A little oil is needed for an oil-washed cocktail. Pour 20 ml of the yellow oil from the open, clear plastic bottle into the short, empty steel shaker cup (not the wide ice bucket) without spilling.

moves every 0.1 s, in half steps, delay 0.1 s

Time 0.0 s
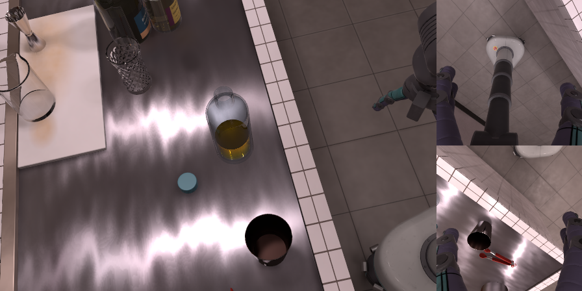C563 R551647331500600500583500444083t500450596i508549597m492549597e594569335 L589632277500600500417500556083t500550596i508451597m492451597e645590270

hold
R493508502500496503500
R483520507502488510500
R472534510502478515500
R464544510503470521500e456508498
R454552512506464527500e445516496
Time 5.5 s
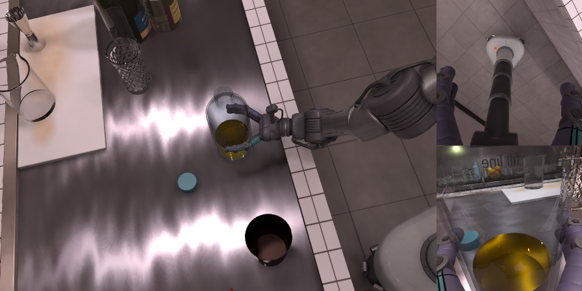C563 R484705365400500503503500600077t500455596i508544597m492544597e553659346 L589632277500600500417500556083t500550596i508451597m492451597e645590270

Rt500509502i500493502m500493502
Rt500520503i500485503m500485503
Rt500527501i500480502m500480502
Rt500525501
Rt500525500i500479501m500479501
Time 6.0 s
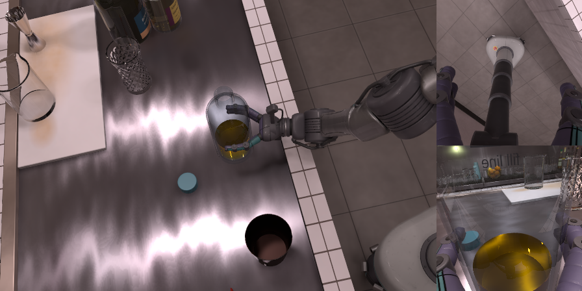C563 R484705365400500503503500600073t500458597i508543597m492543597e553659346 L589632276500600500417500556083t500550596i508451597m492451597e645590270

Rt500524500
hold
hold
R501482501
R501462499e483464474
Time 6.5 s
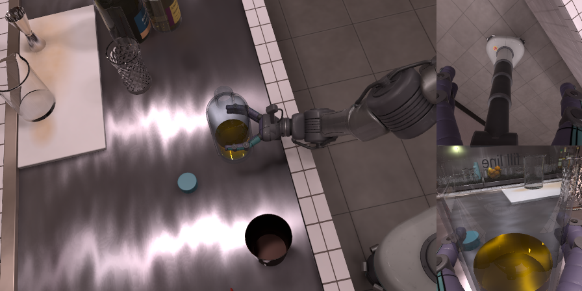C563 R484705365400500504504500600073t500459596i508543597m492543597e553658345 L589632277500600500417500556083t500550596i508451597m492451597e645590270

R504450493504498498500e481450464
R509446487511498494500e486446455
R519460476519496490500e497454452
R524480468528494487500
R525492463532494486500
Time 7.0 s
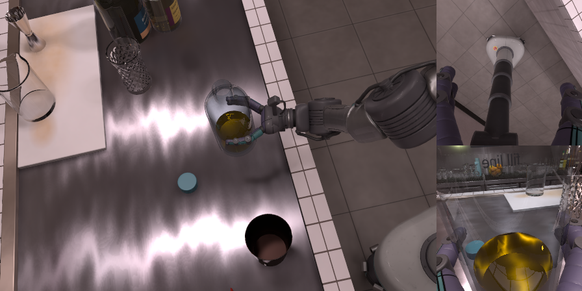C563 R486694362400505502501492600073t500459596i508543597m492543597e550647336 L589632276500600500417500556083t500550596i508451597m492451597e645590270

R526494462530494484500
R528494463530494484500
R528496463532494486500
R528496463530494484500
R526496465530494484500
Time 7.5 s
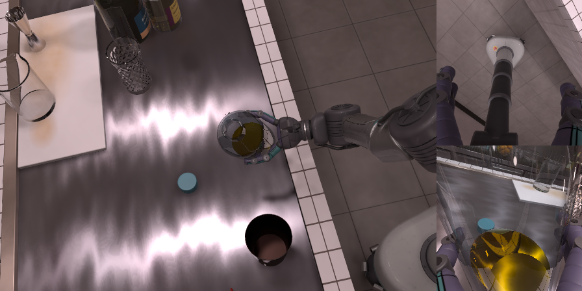C563 R493693351402519499492463593073t500458596i508543597m492543597e556641324 L589632276500600500417500556083t500550596i508451597m492451597e645590270

R525494463530494484500
R525494463532492486500e527474470
R521496471532492488500
R516498479532492491500
R509498490532490494500
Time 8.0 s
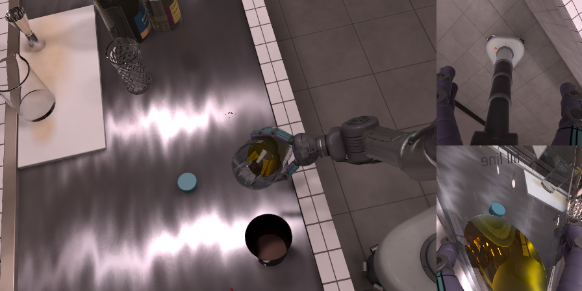C563 R500692342405532501480439577073t500458596i508542597m492542597e564635315 L589632276500600500417500556083t500550596i508451597m492451597e645590270

R503496497532488497500
R500498500533488500500 L501498501
R501498501533488500500
R503498500533488500500
R501498501533488500500
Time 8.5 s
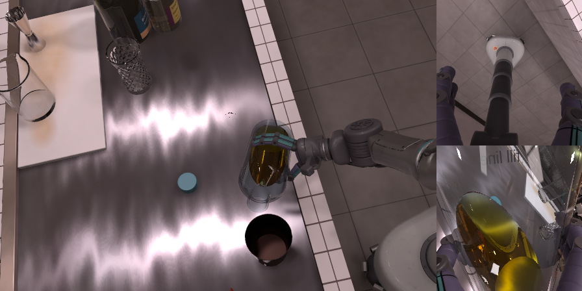C563 R501692340406534501470418549073t500458596i508542597m492542597e570638312 L589632277500600500417500556083t500550596i508451597m492451597e645590270

R500498500533488500500
R500498500530490500500
R503498500527490500500
R501498501525490499500
R500498500523492499500
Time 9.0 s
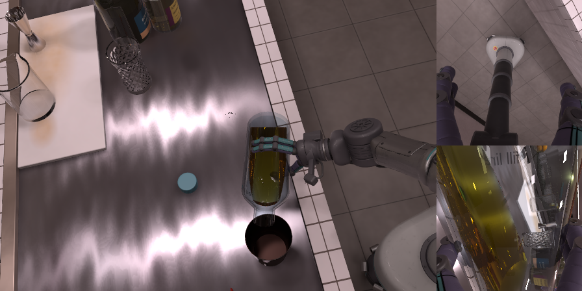C563 R501692340406534501467408522073t500458596i508542597m492542597e573641312 L589632277500600500417500556083t500550596i508451597m492451597e645590270

R500498500517494499500
R501498501513496501500t500526500i500479501m500479501e497498500
R501498501510498501500
R501498501506498500500e492492500
Re492492500
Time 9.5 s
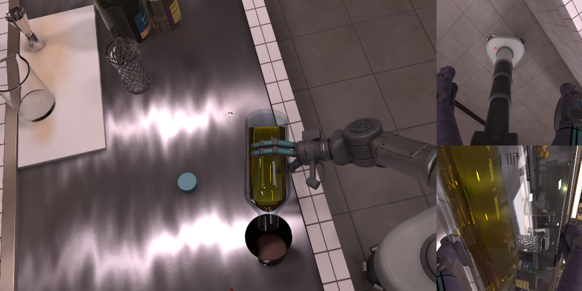C563 R501692340406534502466406505073t500458596i508542597m492542597e573641312 L589632277500600500417500556083t500550596i508451597m492451597e645590270

hold
hold
hold
hold
hold
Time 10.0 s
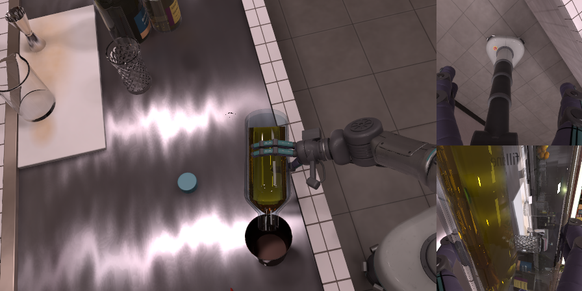C563 R501692341406534501466406505073t500458596i508542597m492542597e573641312 L589632277500600500417500556083t500550596i508451597m492451597e645590270

R501498499
hold
hold
hold
hold
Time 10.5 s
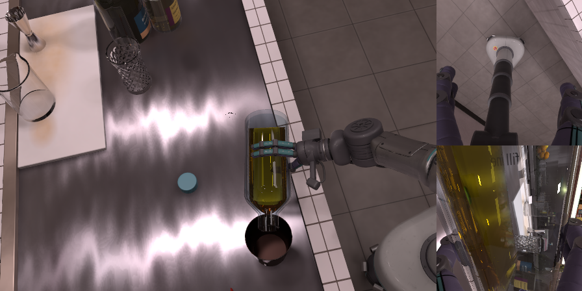C563 R501692340406534501466406505073t500458596i508542597m492542597e573641312 L589632277500600500417500556083t500550596i508451597m492451597e645590270

hold
hold
hold
hold
hold
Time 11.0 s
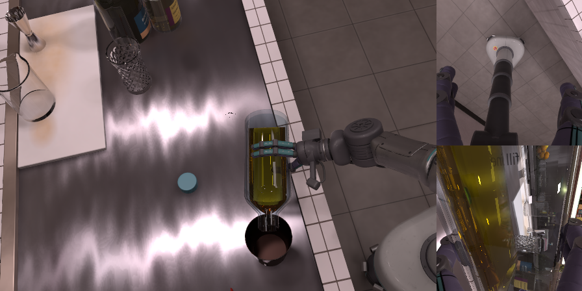C563 R501692340406534501466406505073t500458596i508542597m492542597e573641312 L589632277500600500417500556083t500550596i508451597m492451597e645590270

hold
hold
hold
R501498501501500501500
R501498501503500500500
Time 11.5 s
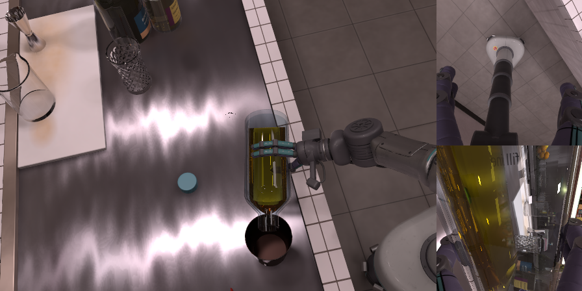C563 R501692340406534501466406505073t500458596i508542597m492542597e573641312 L589632277500600500417500556083t500550596i508451597m492451597e645590270

R500498500503498500500
R500498500504498501500
R501498501506498500500
R503498500506498500500
R501498499506498500500
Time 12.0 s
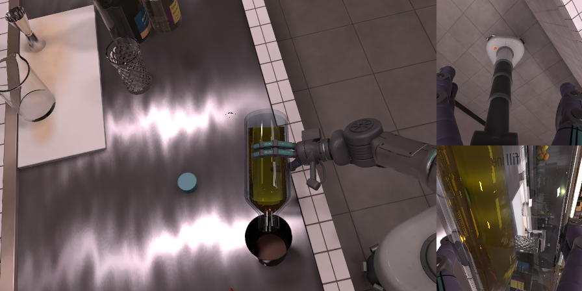C563 R501692340406534501466406500073t500458596i508542597m492542597e573642312 L589632277500600500417500556083t500550596i508451597m492451597e645590270

R500498500
R501498501503498500500
hold
hold
hold
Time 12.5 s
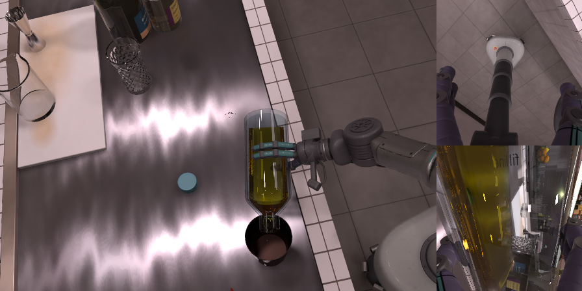C563 R501692340406534501466406497073t500458596i508542597m492542597e574642312 L589632277500600500417500556083t500550596i508451597m492451597e645590270

hold
hold
hold
hold
hold
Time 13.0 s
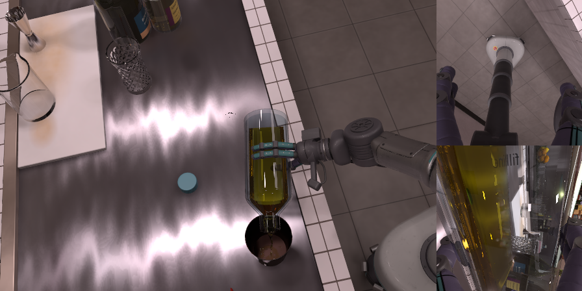C563 R501692340406534501466406497073t500458596i508542597m492542597e574642312 L589632277500600500417500556083t500550596i508451597m492451597e645590270

hold
hold
hold
hold
hold
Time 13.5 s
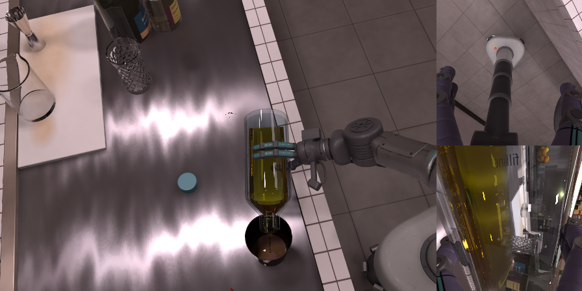C563 R501692340406534501466406497073t500458596i508542597m492542597e574642312 L589632277500600500417500556083t500550596i508451597m492451597e645590270

hold
hold
hold
hold
hold
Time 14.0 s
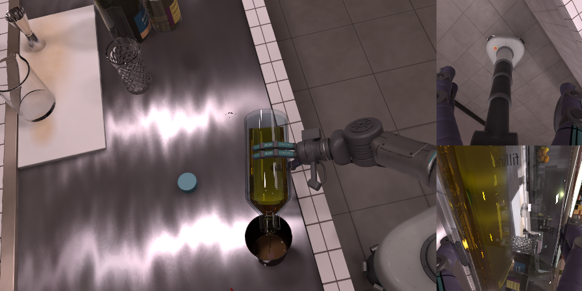C563 R501692340406534501466406497073t500458596i508542597m492542597e574642312 L589632277500600500417500556083t500550596i508451597m492451597e645590270

hold
hold
hold
hold
hold
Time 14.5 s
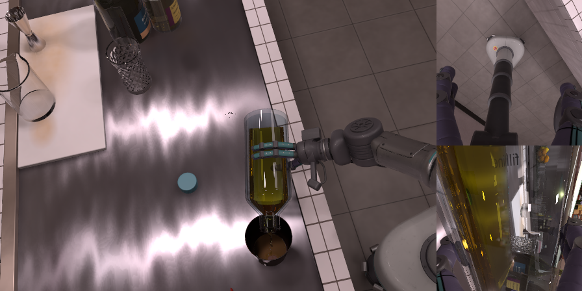C563 R501692340406534501466406497073t500458596i508542597m492542597e574642312 L589632277500600500417500556083t500550596i508451597m492451597e645590270

hold
hold
hold
R501498501497502500500
R504498501492504500500
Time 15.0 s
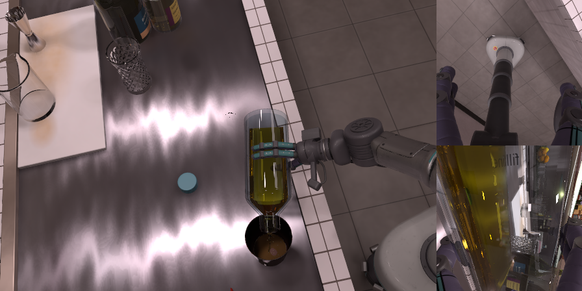C563 R501692340406534501466406497073t500458596i508542597m492542597e574642312 L589632277500600500417500556083t500550596i508451597m492451597e645590270

R507496501483506501500
R507496501480508501500
R506498500480508501500
R506498500480506501500
R507496498479506500500
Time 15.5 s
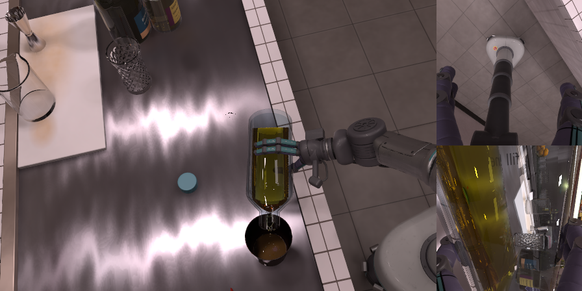C563 R502692341406534502467407515073t500458596i508542597m492542597e573640311 L589632277500600500417500556083t500550596i508451597m492451597e645590270

R507496498479508500500
R507494498480508501500
R508494497480508501500
R508494497480508501500
R507494495479508500500e493482499
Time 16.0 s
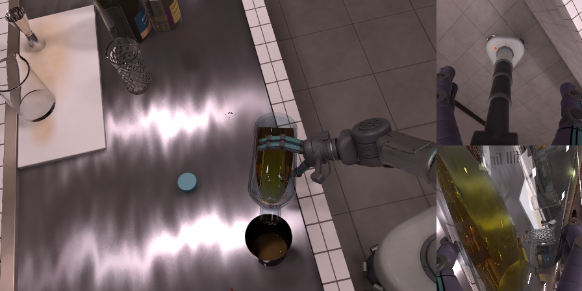C563 R504691340406534502469412535073t500458596i508542597m492542597e572637311 L589632277500600500417500556083t500550596i508451597m492451597e645590270

R508494494476508500500e489480501
R509492492476508500500
R509490490475510501500
R509490487472510502500
R509490487472510502500
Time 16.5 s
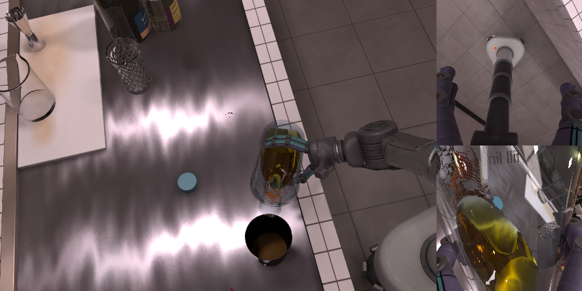C563 R506690337406534502473423558073t500458596i508542597m492542597e570631310 L589632277500600500417500556083t500550596i508451597m492451597e645590270

R507490490472510502500
R496494502470508503500
R485498516469508507500
R476504530468508512500
R468506541468506514500
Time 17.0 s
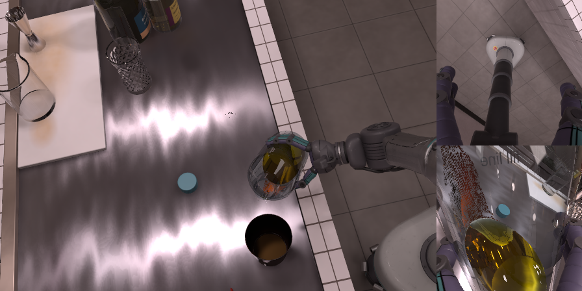C563 R506688337405531500481440578073t500458596i508542597m492542597e567630312 L589632277500600500417500556083t500550596i508451597m492451597e645590270

R466508547470506516500
R466508547471506514500
R466508547470506516500
R466508544470506516500e464526549
R466506544470506516500
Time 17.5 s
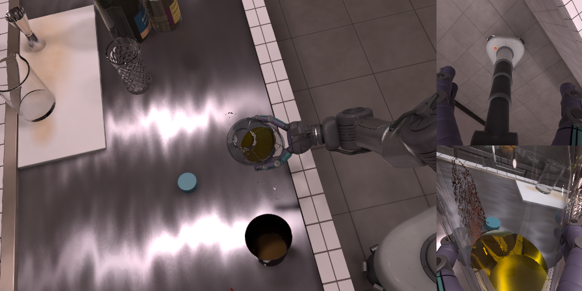C563 R496691349402517499493465593073t500458596i508542597m492542597e557639322 L589632277500600500417500556083t500550596i508451597m492451597e645590270

R466506547470506516500
R468510544471506514500
R470512540472506513500
R475524531478506510500
R483538522485504508500
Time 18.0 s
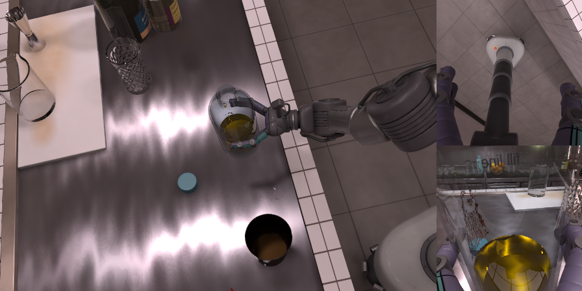C563 R486694362400503502501492600073t500458596i508542597m492542597e550647336 L589632277500600500417500556083t500550596i508451597m492451597e645590270

R494542513492502503500
R499538504
R500528500500500500500
R501516499
R503506500
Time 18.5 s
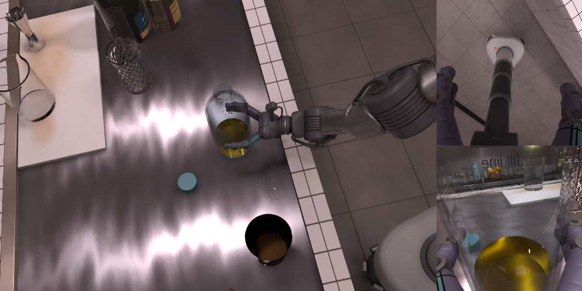C563 R484704365400500504504500600072t500458596i508542597m492543597e552657346 L589632277500600500417500556083t500550596i508451597m492451597e645590270

hold
hold
hold
hold
R500500500t500519501i500483502m500483502
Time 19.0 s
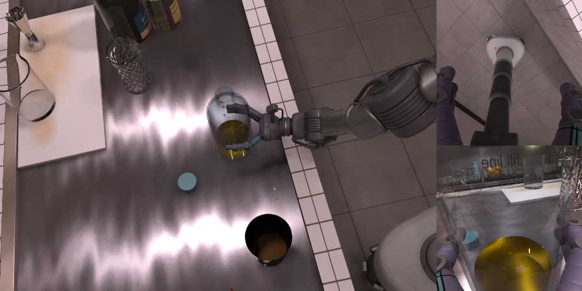C563 R484705365400500503503500600072t500459596i508543597m492543597e553658346 L589632277500600500417500556083t500550596i508451597m492451597e645590270

Rt500506501i500494501m500494501
R500500500t500499500i500501500m500501500
hold
hold
Rt500500501i500500501m500500501
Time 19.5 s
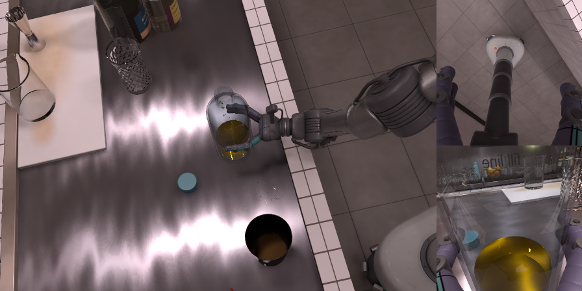C563 R484705365400500503503500600077t500456596i508545597m492545597e553659347 L589632277500600500417500556083t500550596i508451597m492451597e645590270

Rt500498501i500502501m500502501
Rt500494500i500504500m500504500
hold
hold
R503500500
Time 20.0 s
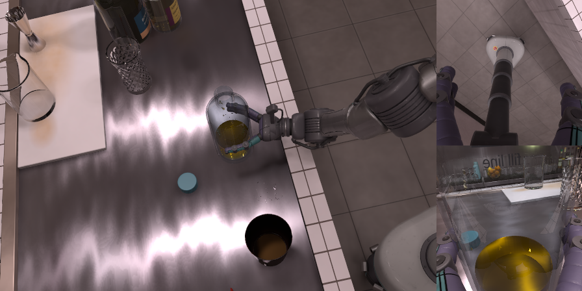C563 R484705365400500503503500600083t500450596i508549597m492549597e553659347 L589632277500600500417500556083t500550596i508451597m492451597e645590270

R511498499
R523496499
R537498498
R550498499e501488474
R565492496
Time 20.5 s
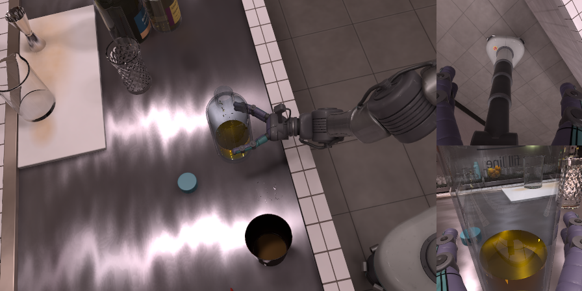C563 R490705364400500503503500600083t500450596i508549597m492549597e553657342 L589632277500600500417500556083t500550596i508451597m492451597e645590270

R575488494
R568486496
R555486496
R540490498
R528494498
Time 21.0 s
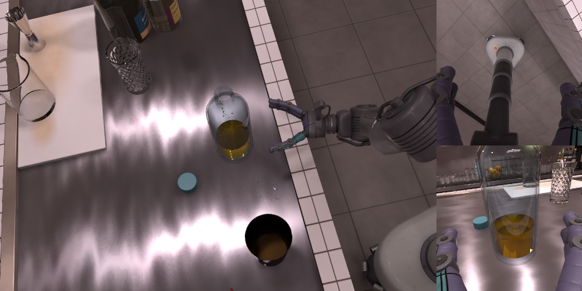C563 R506702363400500503503500600083t500450596i508549597m492549597e556654334 L589632277500600500417500556083t500550596i508451597m492451597e645590270

R514496499
hold
hold
R485504502
R466508505
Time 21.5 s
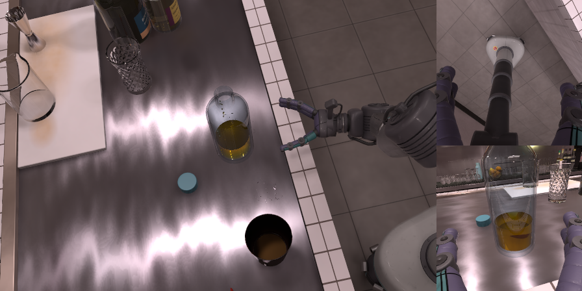C563 R510701363400500503503500600083t500450596i508549597m492549597e557654332 L589632277500600500417500556083t500550596i508451597m492451597e645590270

R449510506
R441512506e483506533
R435510506
R434506505
R444504503
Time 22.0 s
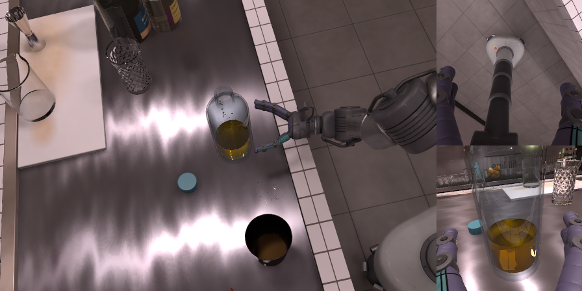C563 R494704365400500503503500600083t500450596i508549597m492549597e553656341 L589632277500600500417500556083t500550596i508451597m492451597e645590270

R456502501
R470500500
R482500502
R492500500
hold
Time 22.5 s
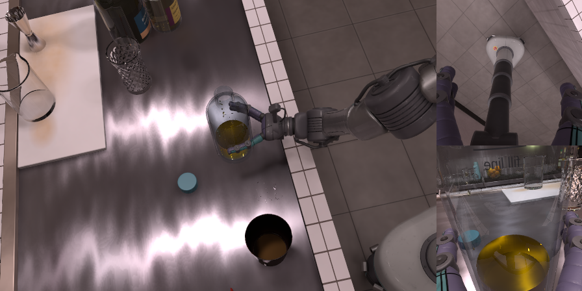C563 R485704365400500503503500600083t500450596i508549597m492549597e552658346 L589632277500600500417500556083t500550596i508451597m492451597e645590270

hold
R501500501t500502500i500498500m500498500
Rt500505500i500495500m500495500
Rt500505500i500495500m500495500
Rt500505500i500495500m500495500
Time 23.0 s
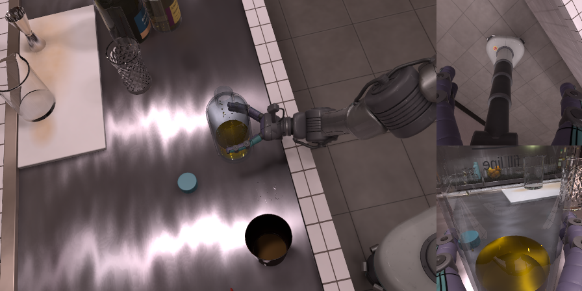C563 R484705365400500503503500600081t500453596i508546597m492546597e552658346 L589632277500600500417500556083t500550596i508451597m492451597e645590270

Rt500504500i500495500m500495500
Rt500502500i500499500m500499500
Rt500508502i500493502m500493502
Rt500519503i500485503m500485503
Rt500526501i500479502m500479502
